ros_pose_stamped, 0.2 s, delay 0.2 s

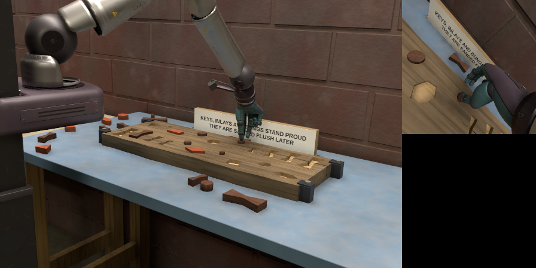R 667 -80 64, -1 -1 -100, 91 42 -1, 27, tips 15 26 123, 23 68 126, 6 68 126, -10 41 66, -22 40 59. Base. Camera -400 -976 444, 67 69 -27, 72 -69 3
pose: {position: {x: 0.6666, y: -0.0797, z: 0.0640}, orientation: {x: -0.539, y: -0.842, z: 0.006, w: 0.003}}
gripper: {position: 0.0267}
thumb: {thumb_x: 0.0150, thumb_y: 0.0264, thumb_z: 0.1229}
index: {index_x: 0.0235, index_y: 0.0677, index_z: 0.1255}
middle: {middle_x: 0.0060, middle_y: 0.0683, middle_z: 0.1256}
ring: {ring_x: -0.0100, ring_y: 0.0405, ring_z: 0.0657}
little: {little_x: -0.0218, little_y: 0.0395, little_z: 0.0591}
base: {forward: 0.0000, left: 0.0000, turn_left: 0.000}

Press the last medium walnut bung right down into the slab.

pose: {position: {x: 0.6427, y: -0.0917, z: 0.0972}, orientation: {x: -0.538, y: -0.843, z: 0.000, w: 0.001}}
gripper: {position: 0.0453}
thumb: {thumb_x: 0.0146, thumb_y: 0.0143, thumb_z: 0.1249}
index: {index_x: 0.0235, index_y: 0.0747, index_z: 0.1255}
middle: {middle_x: 0.0060, middle_y: 0.0753, middle_z: 0.1256}
ring: {ring_x: -0.0100, ring_y: 0.0406, ring_z: 0.0659}
little: {little_x: -0.0215, little_y: 0.0394, little_z: 0.0583}
base: {forward: 0.0003, left: 0.0001, turn_left: 0.000}
